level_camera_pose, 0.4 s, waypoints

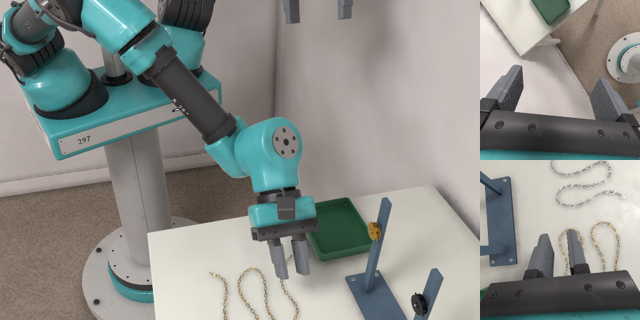R 71 575 472, 16 72 -67, -97 -1 -25, 22. L 138 325 853, 7 92 -38, -82 27 51, 94. Camera 1463, -1 61 79, 100 1 0
R518644368516572433403499475022 L535581463507592462418527551094

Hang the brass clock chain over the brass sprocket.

R520651367517571432403500475022
